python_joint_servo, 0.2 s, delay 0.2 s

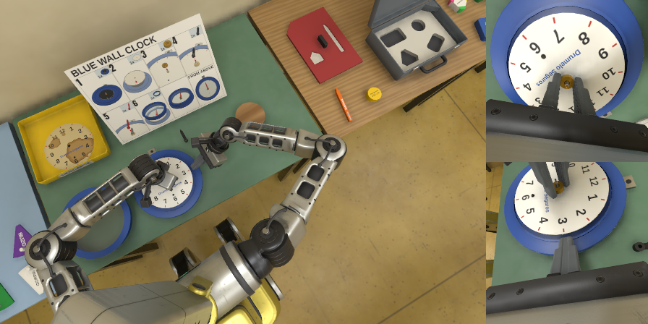R joints 54 71 -68 114 -67 54 -59, 384 -173 29, 6 71 -70, 100 -7 1, 0. L joints 87 4 -91 89 -93 89 -154, 393 -62 37, 0 0 -100, 86 51 0, 21. Torso joints 317. Base. Camera 114 -180 961, 19 -14 -97, -58 -81 0
right.servo_j([0.944, 1.241, -1.178, 1.997, -1.175, 0.940, -1.023])
right.gripper.move(0.000)
left.servo_j([1.510, 0.071, -1.588, 1.550, -1.631, 1.545, -2.696])
left.gripper.move(0.021)
torso.move(0.317)
base.move(0.000, 0.000, 0.000)

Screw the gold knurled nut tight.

right.servo_j([0.941, 1.235, -1.187, 1.992, -1.190, 0.942, -1.017])
left.servo_j([1.512, 0.065, -1.591, 1.546, -1.634, 1.548, -2.695])
left.gripper.move(0.036)
